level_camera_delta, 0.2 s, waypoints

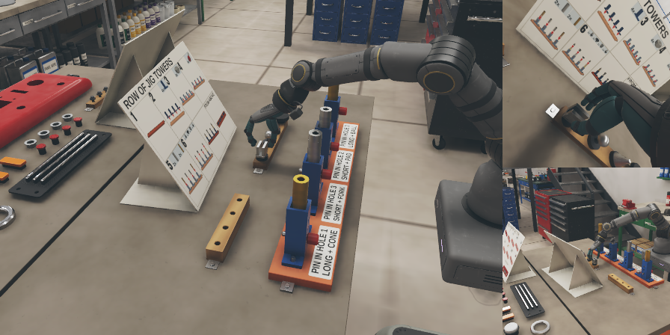R 26 572 1006, 0 100 -1, -96 0 27, 33, tips 13 17 104, 17 62 105, 3 62 105. Base. Camera 1521, 0 54 84, 100 0 0

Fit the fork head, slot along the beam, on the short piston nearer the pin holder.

R500512500500500500482t500510500i500491500m500491500 B500499500
